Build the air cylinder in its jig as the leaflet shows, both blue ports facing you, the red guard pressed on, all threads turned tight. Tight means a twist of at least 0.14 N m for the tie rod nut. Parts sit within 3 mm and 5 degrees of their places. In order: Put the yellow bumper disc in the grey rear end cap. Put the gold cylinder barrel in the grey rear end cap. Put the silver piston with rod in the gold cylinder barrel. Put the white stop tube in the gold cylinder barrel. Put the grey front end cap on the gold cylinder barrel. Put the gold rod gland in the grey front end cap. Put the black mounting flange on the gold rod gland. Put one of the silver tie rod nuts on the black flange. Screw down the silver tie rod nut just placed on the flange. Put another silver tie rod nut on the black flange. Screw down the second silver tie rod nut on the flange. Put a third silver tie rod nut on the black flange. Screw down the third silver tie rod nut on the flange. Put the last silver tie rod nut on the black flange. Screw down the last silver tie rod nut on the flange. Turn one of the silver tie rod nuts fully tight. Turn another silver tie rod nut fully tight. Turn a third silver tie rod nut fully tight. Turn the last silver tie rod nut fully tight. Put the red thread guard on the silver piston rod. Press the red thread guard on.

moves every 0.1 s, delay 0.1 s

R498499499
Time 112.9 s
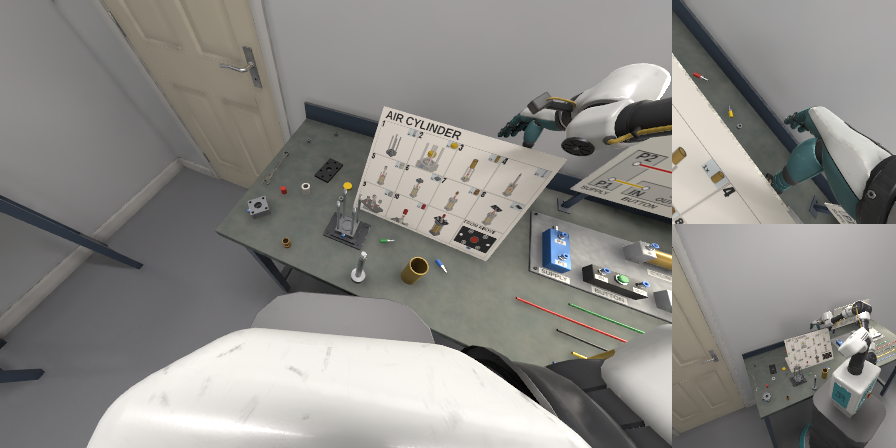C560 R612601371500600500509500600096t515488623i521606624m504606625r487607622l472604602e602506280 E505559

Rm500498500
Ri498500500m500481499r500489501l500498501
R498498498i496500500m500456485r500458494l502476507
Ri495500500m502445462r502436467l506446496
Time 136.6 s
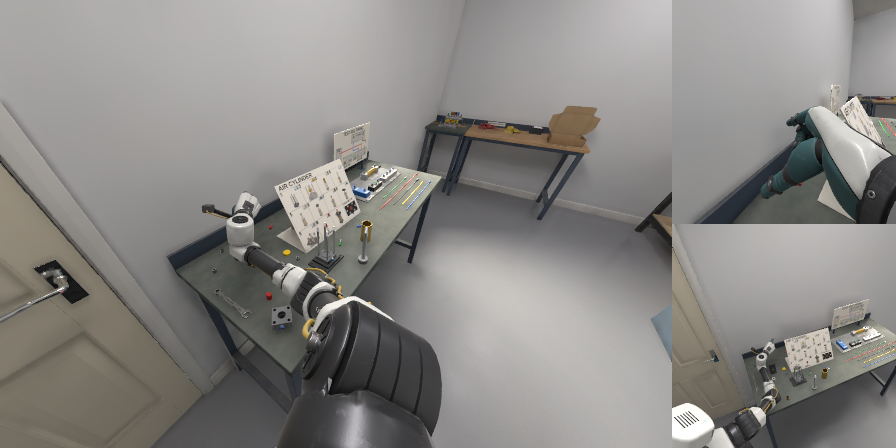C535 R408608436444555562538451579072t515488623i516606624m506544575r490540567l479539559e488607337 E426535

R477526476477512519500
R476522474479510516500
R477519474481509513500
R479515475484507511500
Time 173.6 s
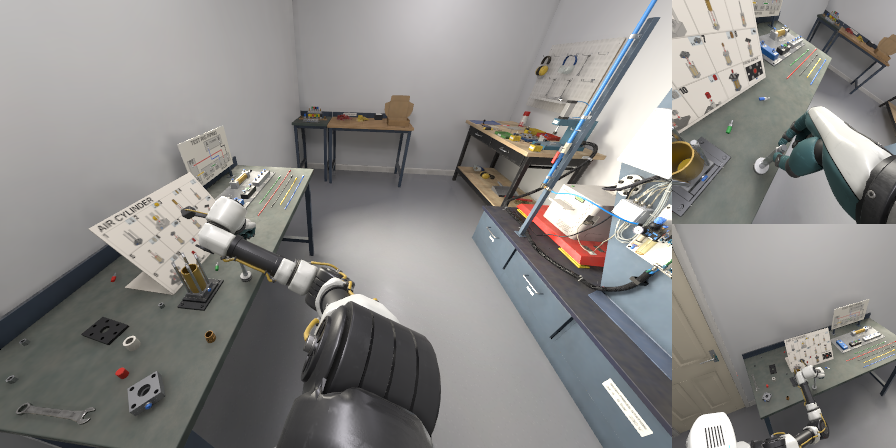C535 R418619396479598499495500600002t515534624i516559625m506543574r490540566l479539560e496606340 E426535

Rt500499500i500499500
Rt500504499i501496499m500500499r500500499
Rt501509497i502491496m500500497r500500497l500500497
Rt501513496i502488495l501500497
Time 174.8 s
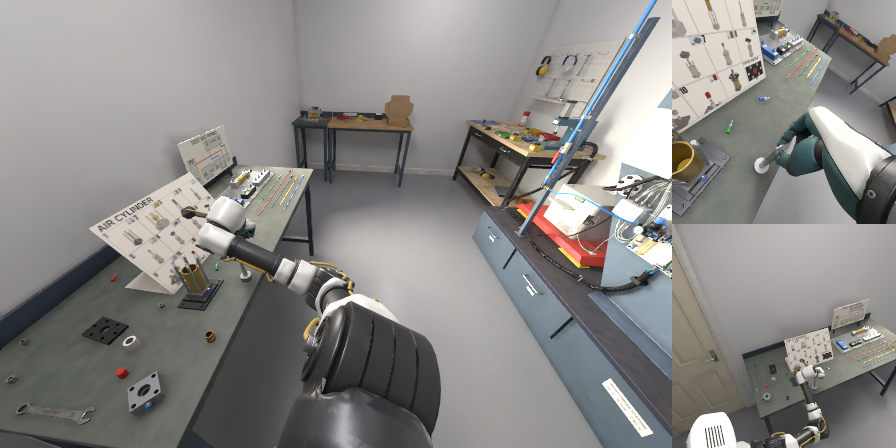C535 R418619396479598499495500600000t515536624i517557625m506544566r491540558l479540553e497606340 E426535

R500487499
R499484498
R499480498500499500500m500501499r499501499l500501499
R499477497500498500500
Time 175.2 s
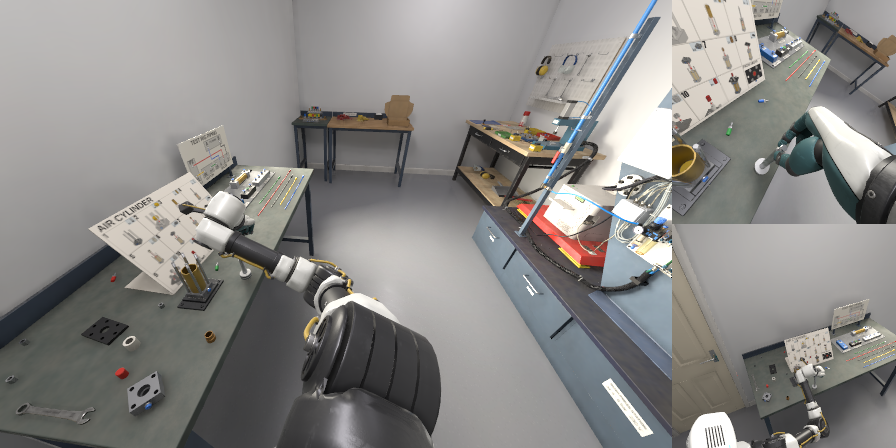C535 R418614396479598499495500600000t515536624i516556625m506544564r490541557l478541552e495604341 E426535

R497474497500497500500
R496472495500497499500r500502499
R494470494500495499500
R492469493500494499500
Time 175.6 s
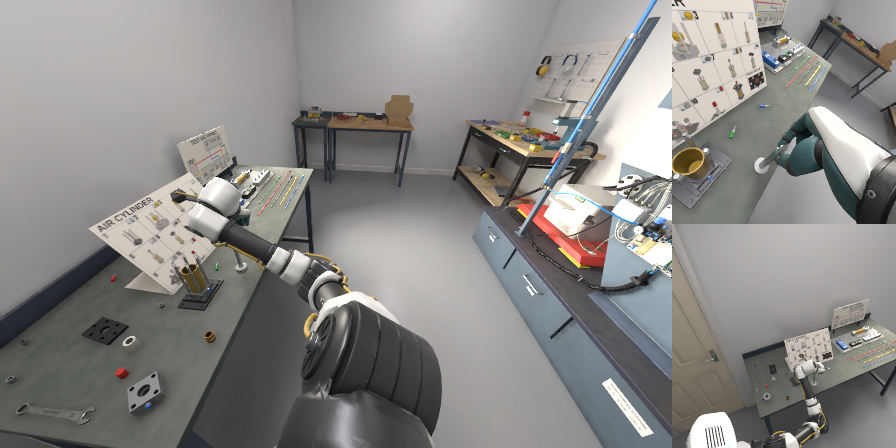C535 R416604395480598497490501599000t515536624i516556625m506545563r490543556l478542551e490601342 E426535

R490469492500492499500
R489469491500491499500
R487469490500490499500
R486469489500490499500
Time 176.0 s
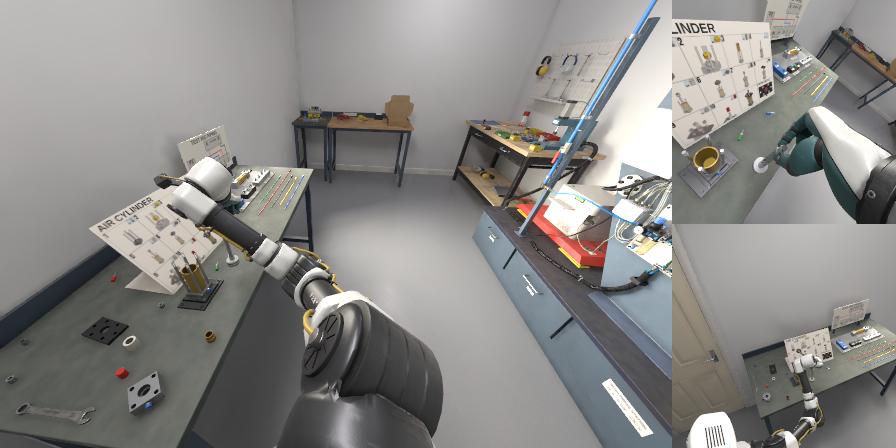C535 R412594393482598495480501598000t515536624i516556625m506545563r490543556l478542551e483599342 E426535

R485470488500489499500
R484471488500489500500
R483472488501489500500
R481473487501489500500
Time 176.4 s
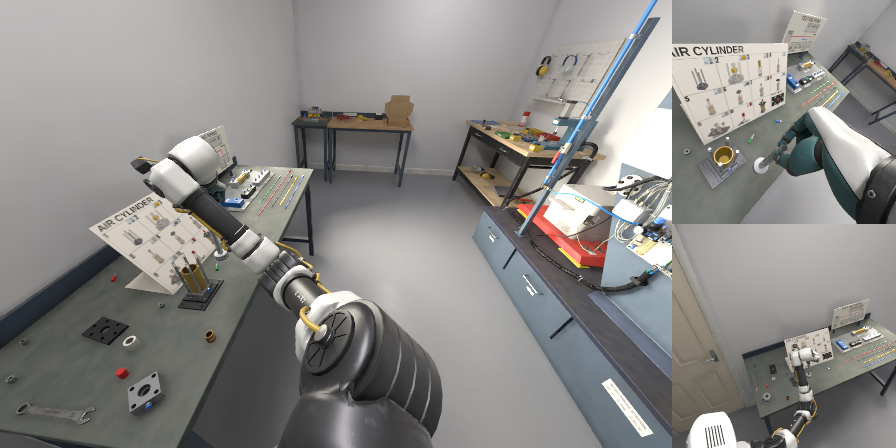C535 R406584388483598492465501594000t515536624i516556625m506545563r490543556l478542551e472594340 E426535

R481476487501489501500
R480478487500490501500
R479482488500490501500
R479485488500491501500
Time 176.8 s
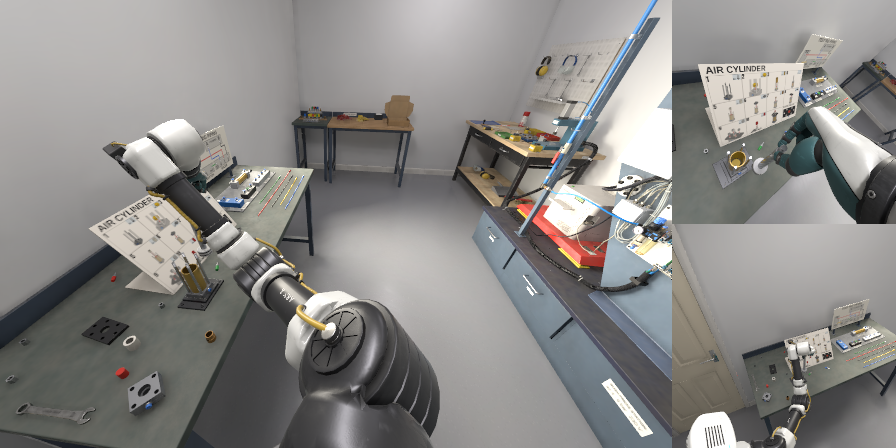C535 R398575384484598491452501588000t515536624i516556625m506545563r490543556l478542551e461589337 E426535

R480490489501492502500
R482493490500493502500
R485496492500494501500
R487496493500495501500
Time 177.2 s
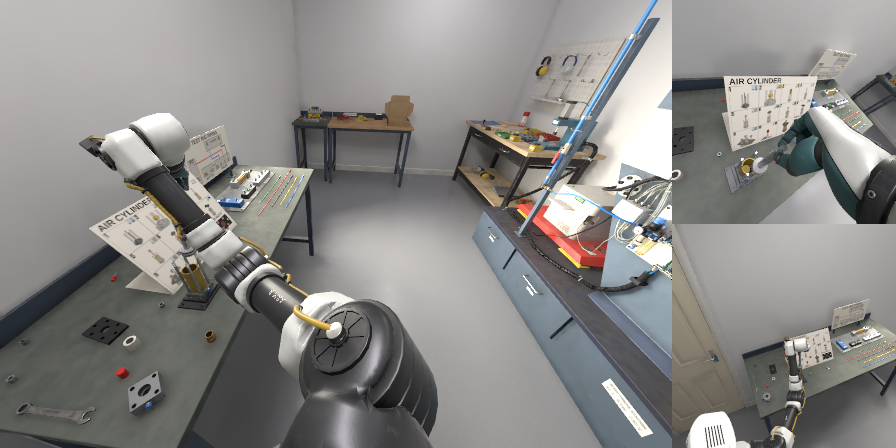C535 R390572380484598489443500582000t515536624i516556625m506545563r490543556l478542551e454585333 E426535

R490498495
R493499496500498501500
R496499497
R499499497500499500500
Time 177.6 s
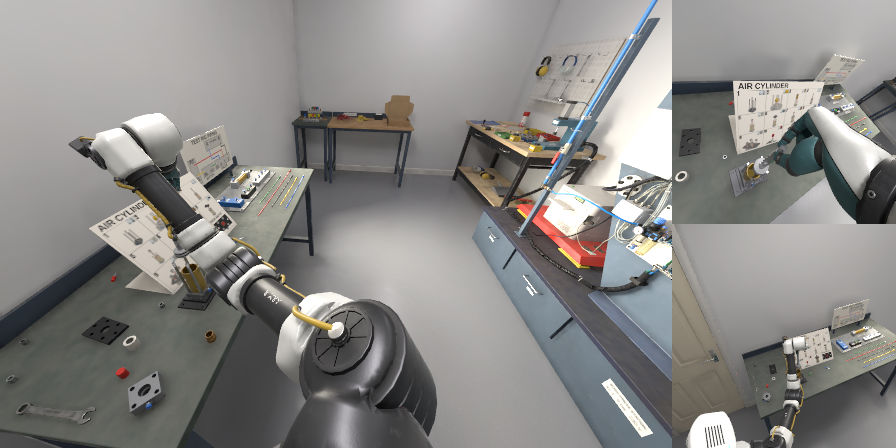C535 R386573379483598488439499579000t515536624i516556625m506545563r490543556l478542551e452584331 E426535

hold
R501497498
hold
hold
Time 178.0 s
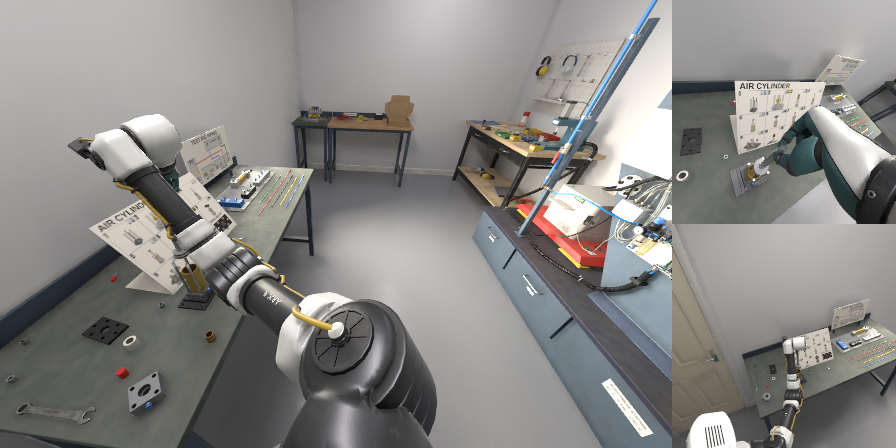C535 R385573379484598488439500579000t515536624i516556625m506545563r490543556l478542551e451584331 E426535

hold
hold
R502497498
hold
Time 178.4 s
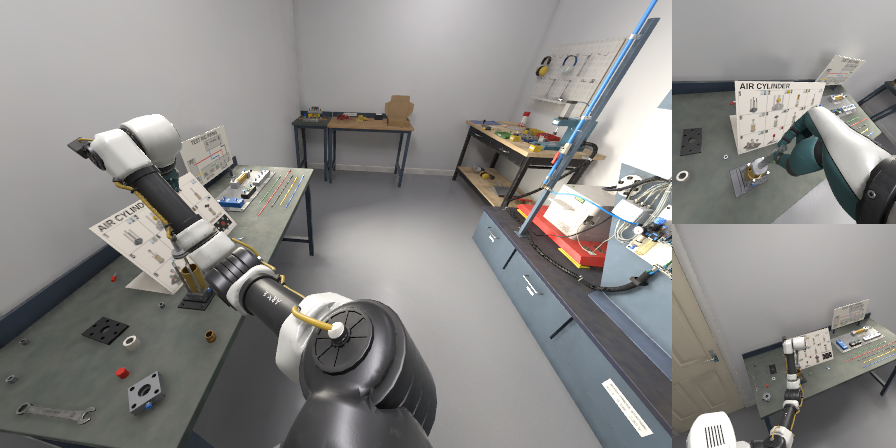C535 R386573379484598488439499579000t515536624i516556625m506545563r490543556l478542551e451584331 E426535

hold
hold
R501503499
R501511499
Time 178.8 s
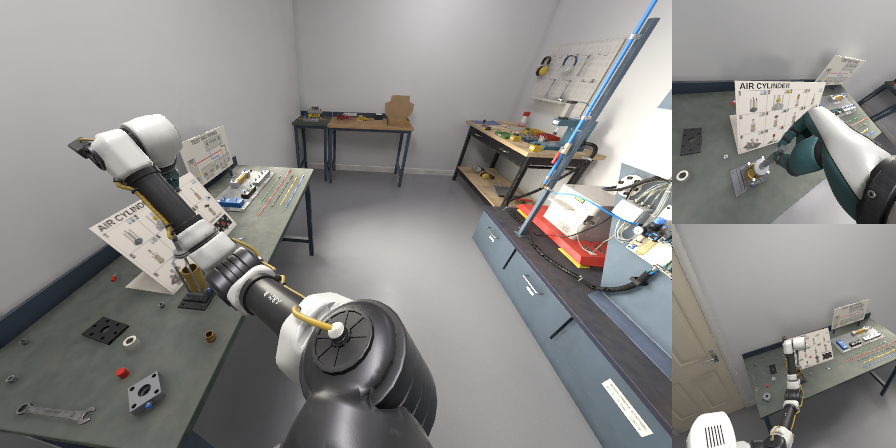C535 R386573379484598488439499579000t515536624i516556625m506545563r490543556l478542551e451584331 E426535

R501521499
R501526498
R502524498
R501517498
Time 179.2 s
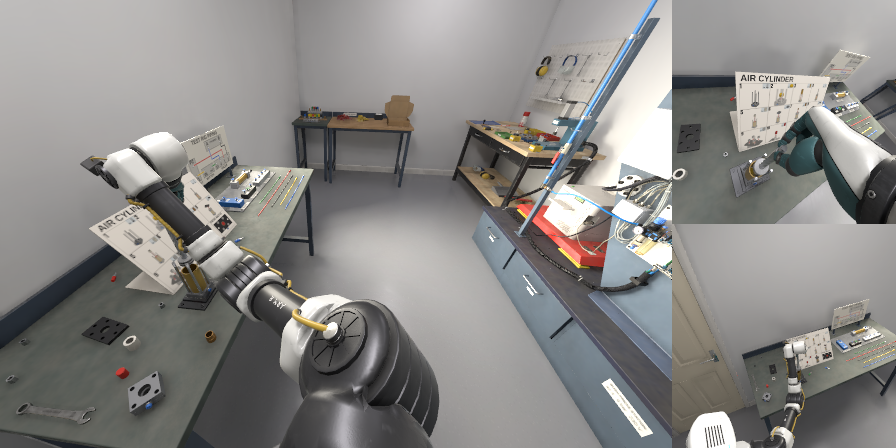C535 R386584379484598488439500579000t515536624i516556625m506545563r490543556l478542551e456591331 E426535

R501508499
hold
hold
hold
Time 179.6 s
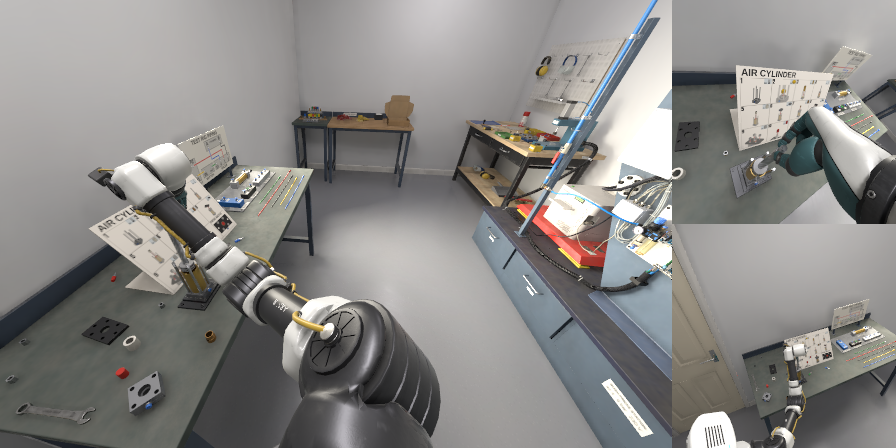C535 R386586379483598488439499579000t515536624i516556625m506545563r490543556l478542551e457593331 E426535

hold
hold
hold
hold
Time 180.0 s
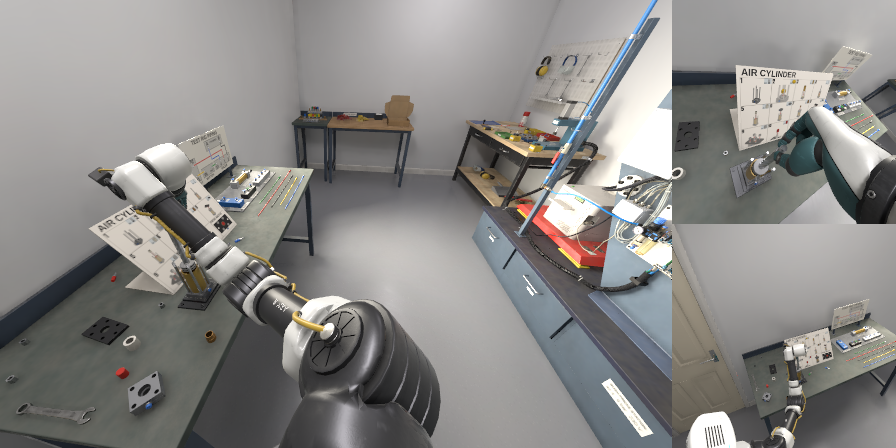C535 R386586379484598488439500579000t515536624i516556625m506545563r490543556l478542551e457593331 E426535

R502498498
hold
R502499499
R501499499t503513495i502488495
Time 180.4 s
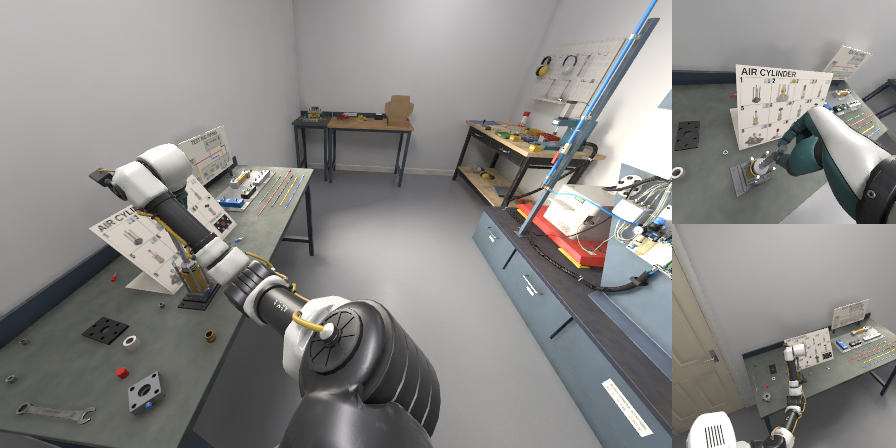C535 R386587379484598488439500579000t515536624i516556625m506545563r490543556l478542551e458593331 E426535

R501500498
R501501498
R501501498
R501501498
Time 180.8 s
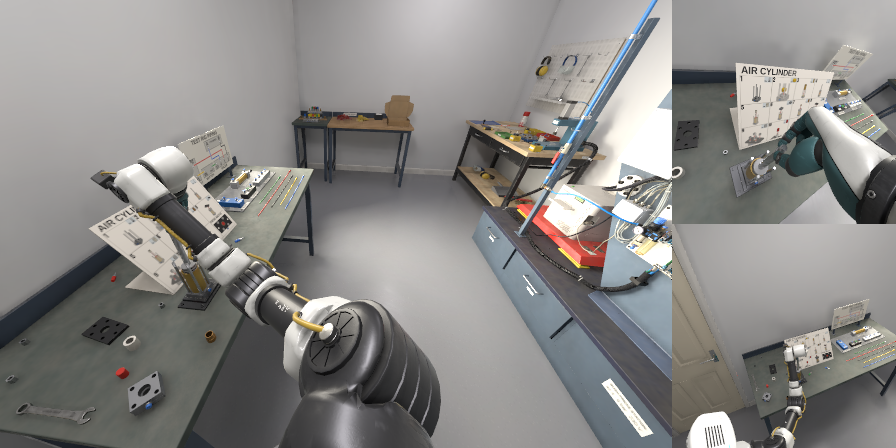C535 R386588379484598488439500579000t516536624i516557625m506545563r490543556l478542551e458594331 E426535

R501501498
R501497499
hold
hold
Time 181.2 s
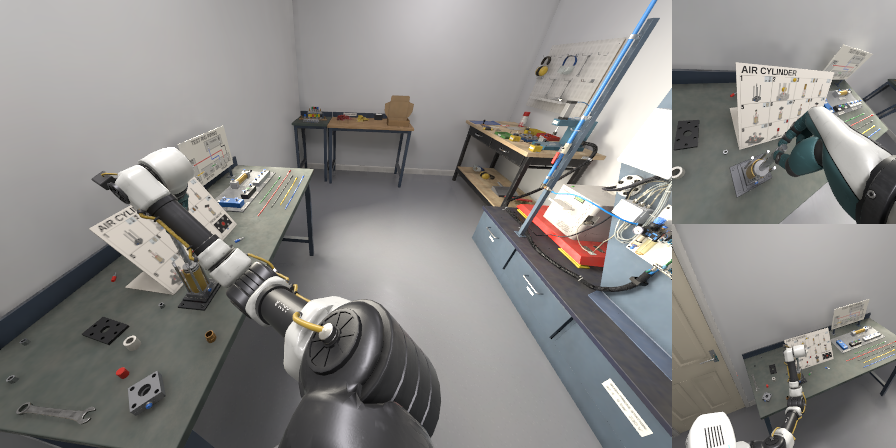C535 R386588379484598488439500579000t516536623i516557625m506545563r490543556l478542551e459594331 E426535

hold
hold
hold
R501496498
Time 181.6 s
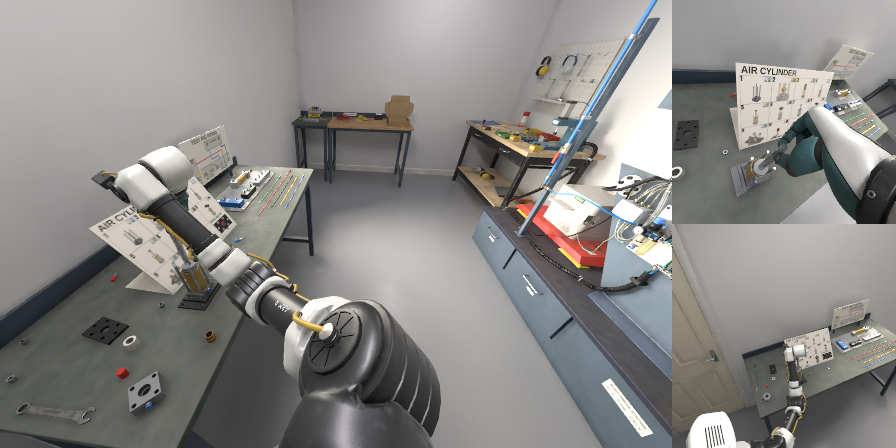C535 R386588379484598488439500579000t516536623i516557625m506545563r490543556l478542551e459594331 E426535

R500494498
R500493498
R501493498
R501494498
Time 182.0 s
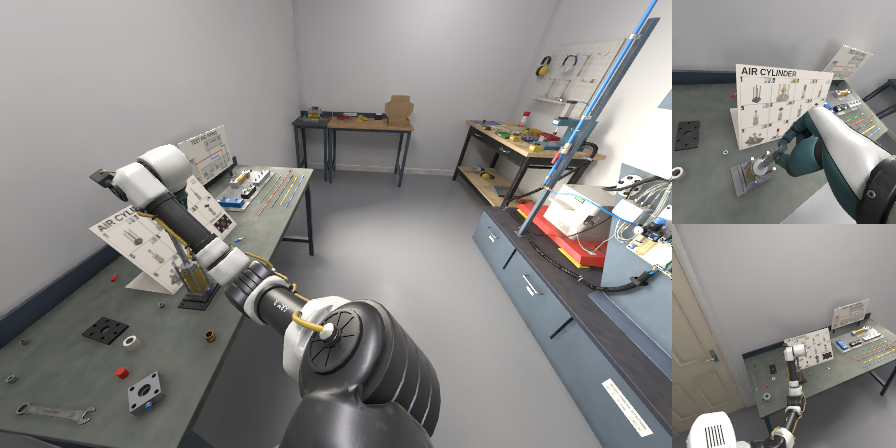C535 R386587379484598488439500579000t516536623i516557625m506545563r490543556l478542551e458593331 E426535

hold
Rt501512496
hold
hold
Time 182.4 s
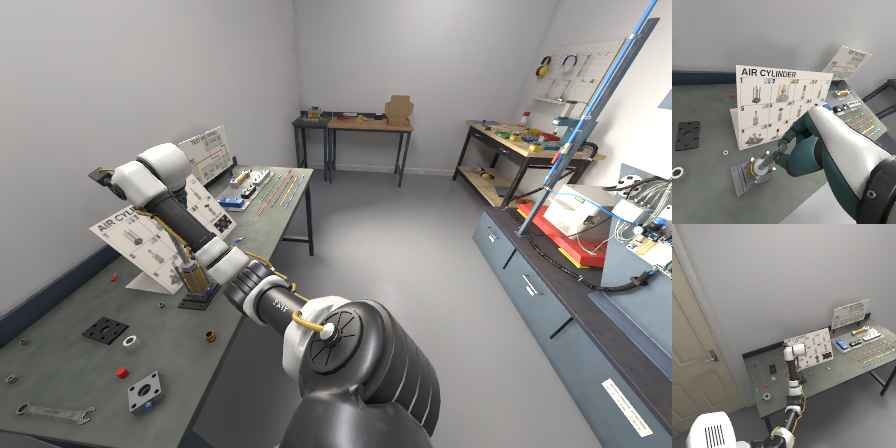C535 R386586379484598488439500579000t516536624i516557625m506545563r490543556l478542551e458593331 E426535

hold
hold
hold
R501498499
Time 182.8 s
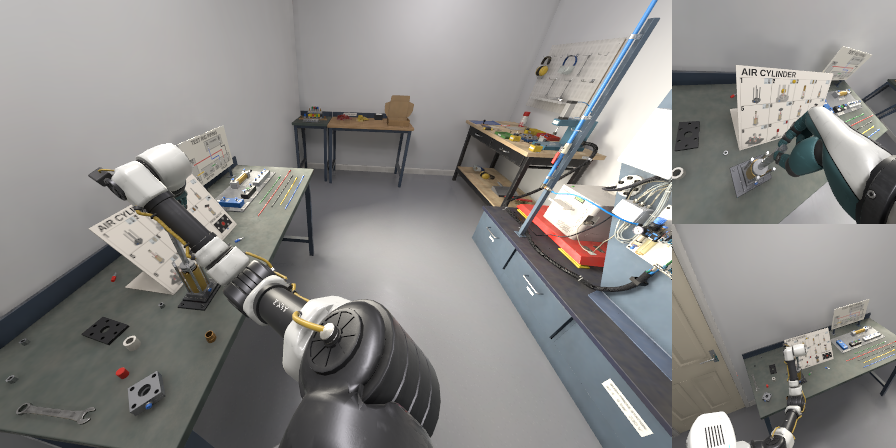C535 R386587379484598488439500579000t516536624i516557625m506545563r490543556l478542551e458593331 E426535

R500499499
R500499500
R500499499
R500500499
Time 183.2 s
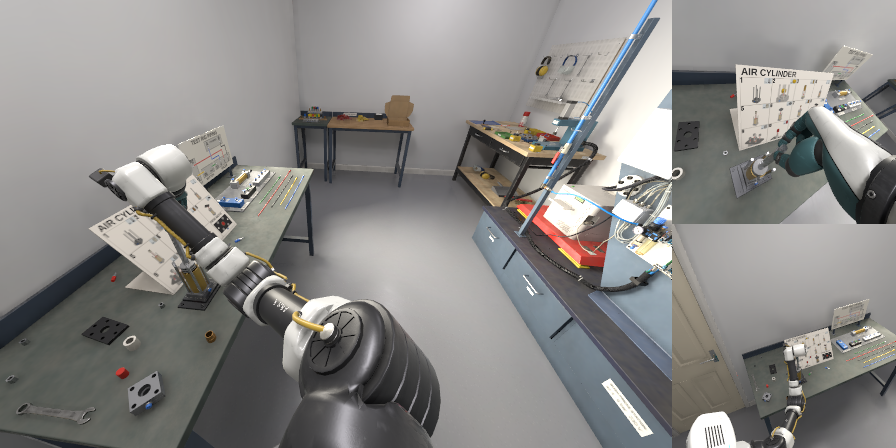C535 R386587379484598488439500579000t516536624i516557625m507545563r490543556l478542551e458593331 E426535

R501501499
R501501499
R501500498
R501500498
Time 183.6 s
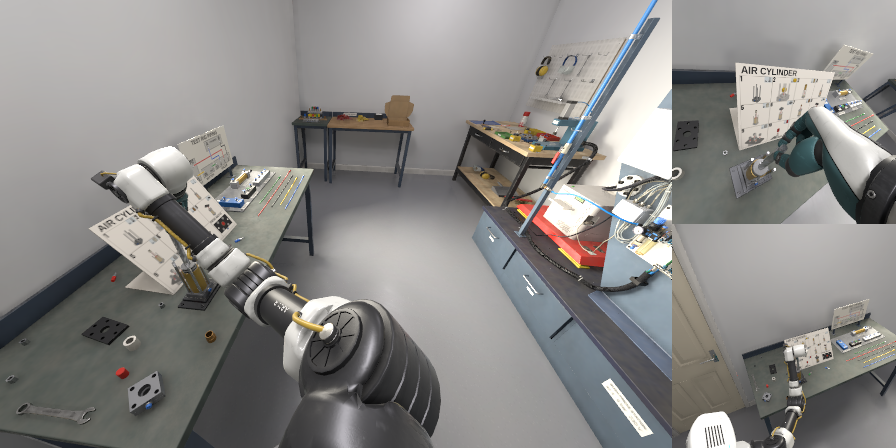C535 R385589379484598488439500579000t516536624i516557625m506545563r490543556l478542551e458594331 E426535

R501501498
R501501499
R501500499
hold
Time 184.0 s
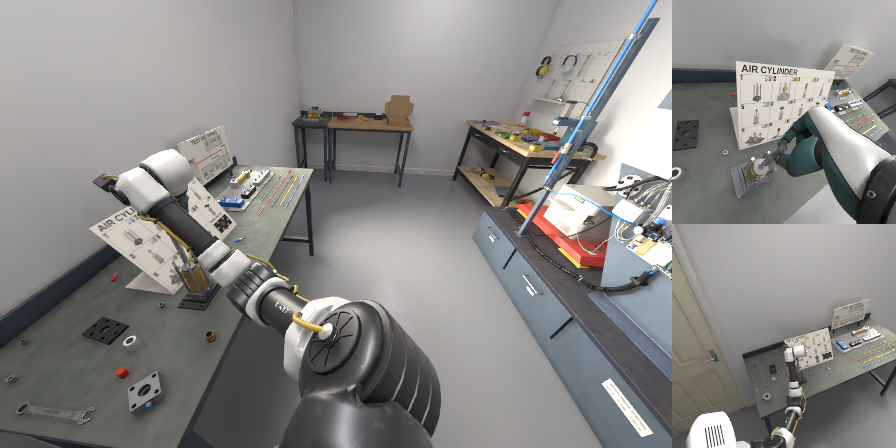C535 R385590379483598488439499579000t516536624i516557625m506545563r490543556l478542551e459595331 E426535

R501499498
hold
R501497499
R501497499
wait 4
R501496498
R501494498
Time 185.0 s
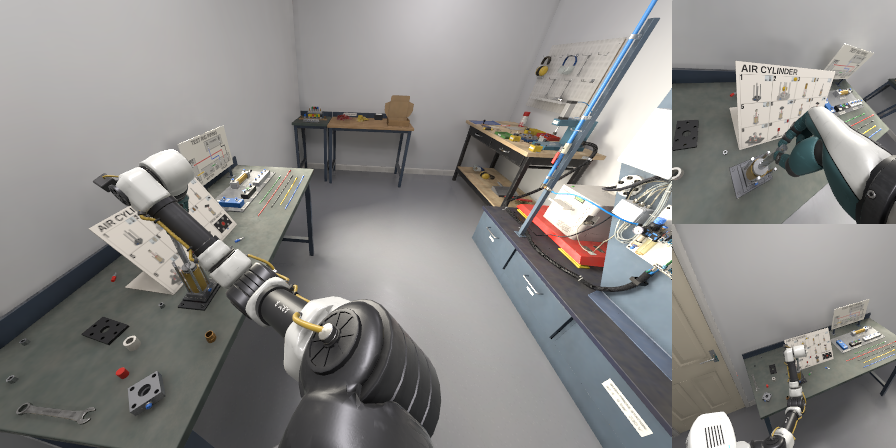C535 R385590379484598488439500579000t516536624i516557625m506545563r490543556l478542551e459595331 E426535

R501491498
R501489498
R501490498
R500492499
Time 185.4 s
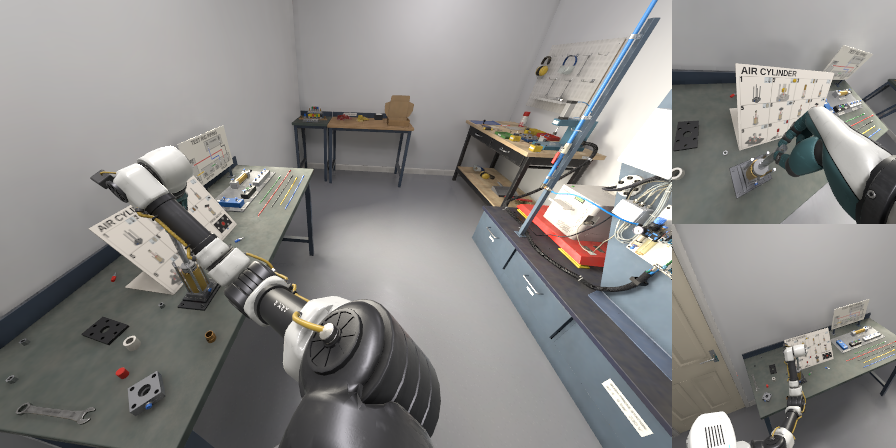C535 R386588379484598488439499579000t516536624i516557625m507545563r490543556l478542551e458594331 E426535

R501494499
hold
hold
hold
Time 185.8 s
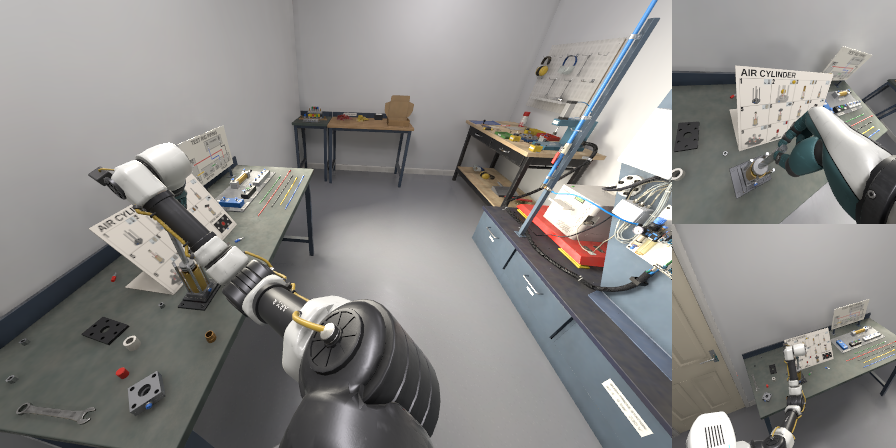C535 R386586379484598488439499579000t516536624i516557625m506545563r490543556l478542551e457593331 E426535

hold
hold
hold
hold
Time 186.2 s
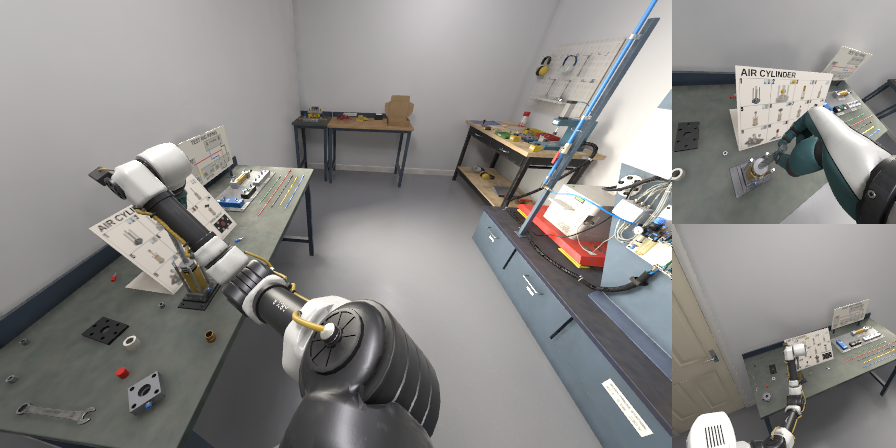C535 R386586379484598488439499579000t516536624i516557625m506545563r490543556l478542551e457593331 E426535

R501498498t500512496
R501499498
hold
R501500498
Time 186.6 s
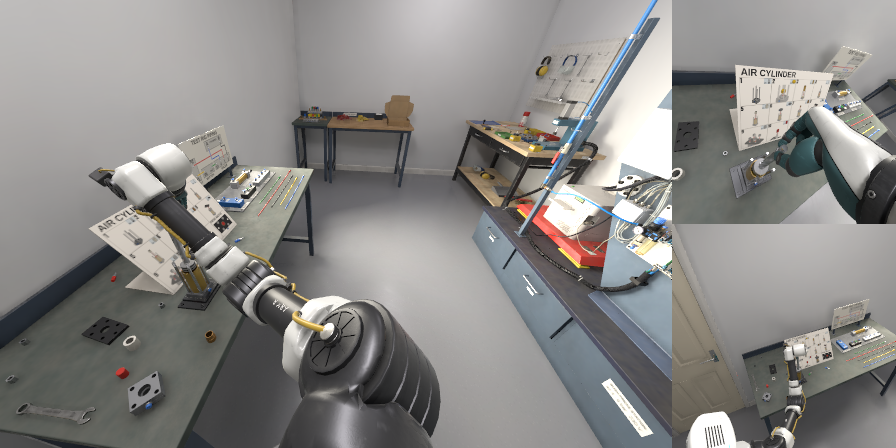C535 R386587379484598488439500579000t514536624i516557625m506545563r490543556l478542551e458593331 E426535

R501500498
R501501498
R501500499
R501501499
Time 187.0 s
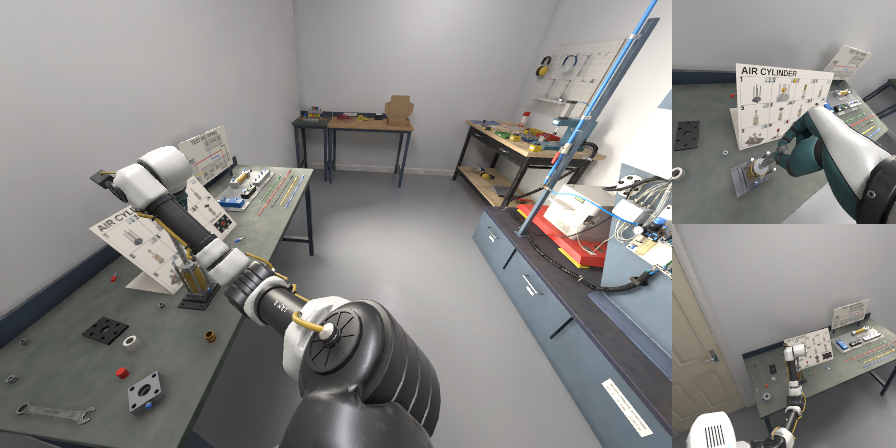C535 R386588379484598488439500579000t514536624i516557625m506545563r490543556l478542551e458594331 E426535

R501501499
R500501498
R500500498
R501500498t502513496
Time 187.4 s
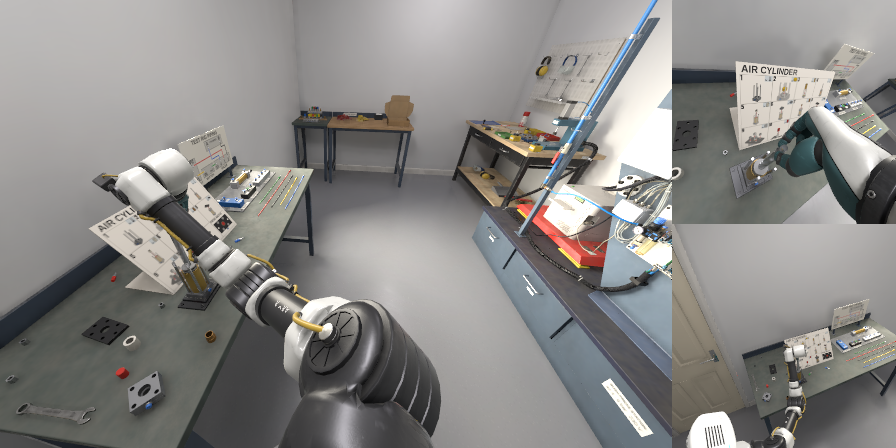C535 R385590379484598488439499579000t514536624i516557625m506545563r490543556l478542551e459594331 E426535

hold
hold
R501497499
hold
hold
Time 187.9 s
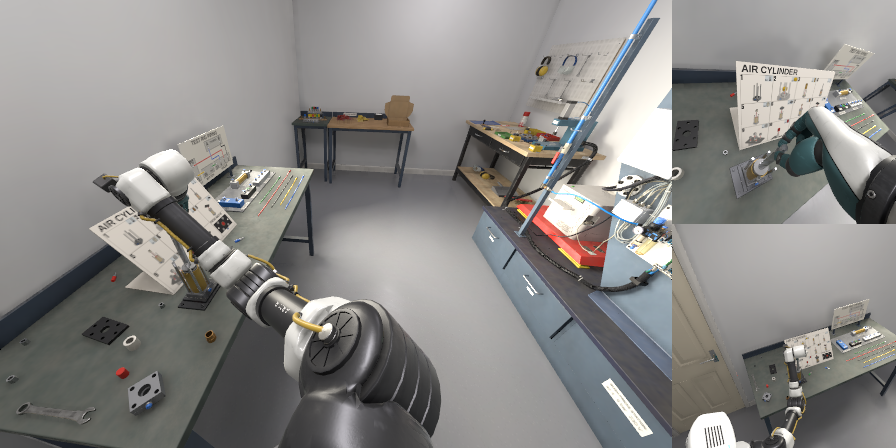C535 R385590379484598488439499579000t514536624i516557625m506545563r490543556l478542551e459595331 E426535

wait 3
R501496498
R501494498t503512496
R500491498
R500489499
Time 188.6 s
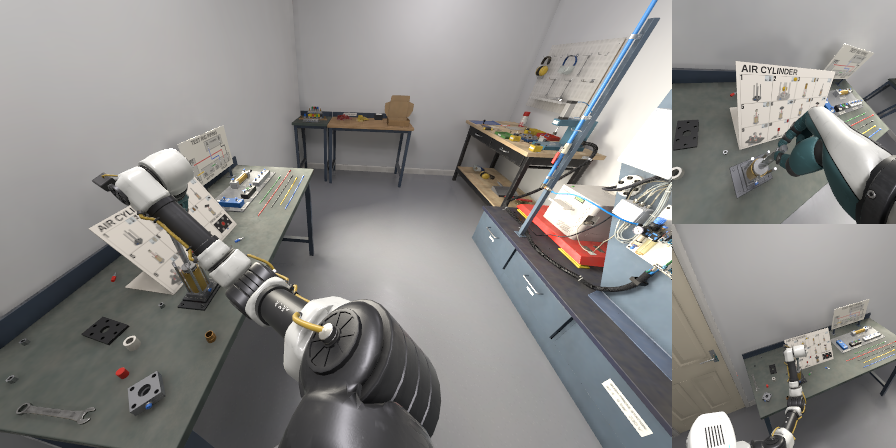C535 R385589379484598488439500579000t515536624i516557625m507545563r490543556l478542551e458594331 E426535

R501490498
R501492498
hold
R501496499
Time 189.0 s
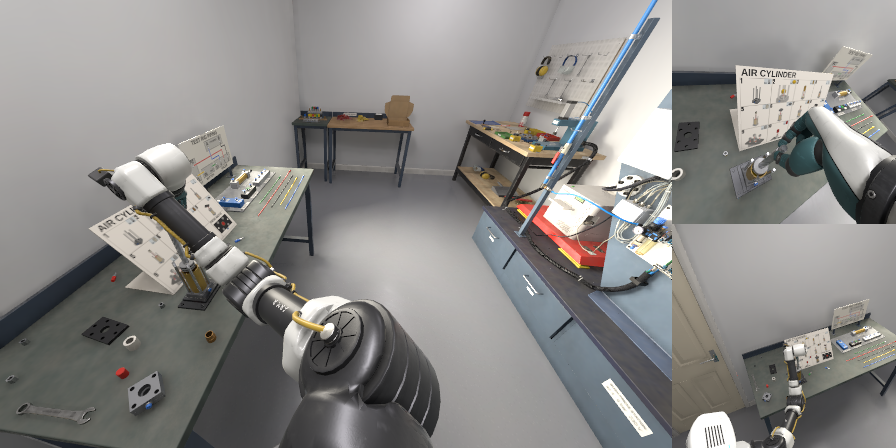C535 R385586379484598488439499579000t515536624i516557625m506545563r490543556l478542551e457593331 E426535

hold
hold
hold
hold
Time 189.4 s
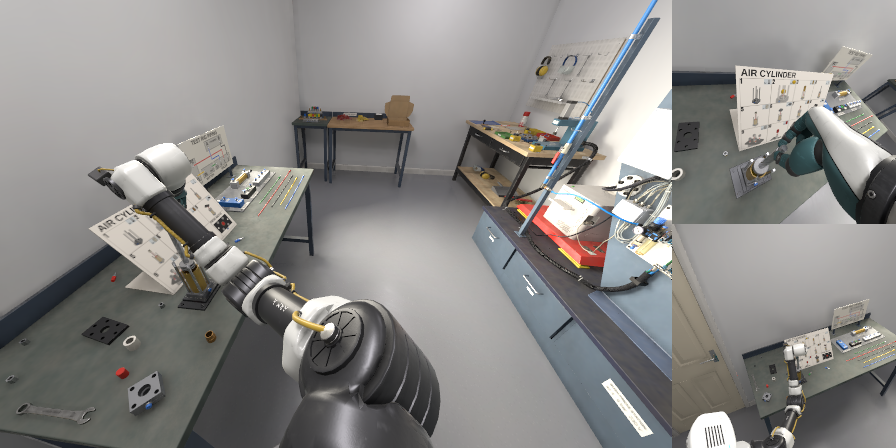C535 R385586379484598488439500579000t515536624i516557625m506545563r490543556l478542551e457593331 E426535

hold
hold
R502498498
R502499498
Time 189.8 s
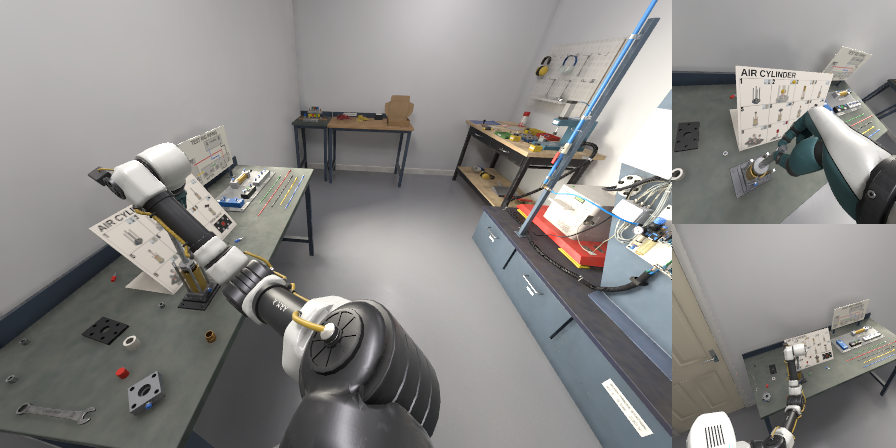C535 R385586379484598488439499579000t515536624i516557625m506545563r490543556l478542551e457593331 E426535

R502499498
R502500498
R501500498
R501501498
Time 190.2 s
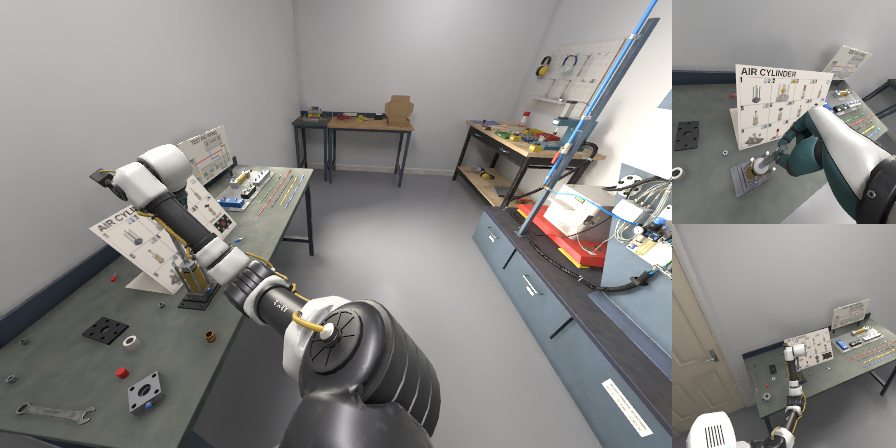C535 R386587379484598488439500579000t515536624i516557625m506545563r490543556l478542551e458593331 E426535

R501501498
R501501498
R501500499
R501500499
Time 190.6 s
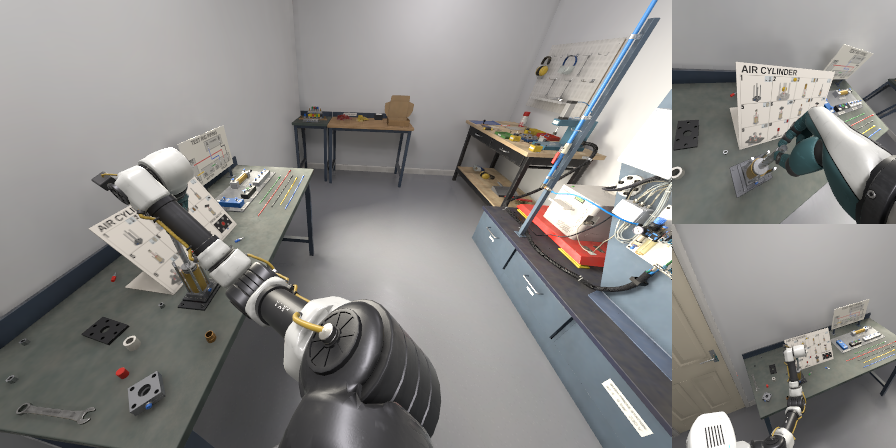C535 R386589379484598488439500579000t515536624i516557625m506545563r490543556l478542551e459594331 E426535

R501501498
hold
R501499498
R501497499
hold
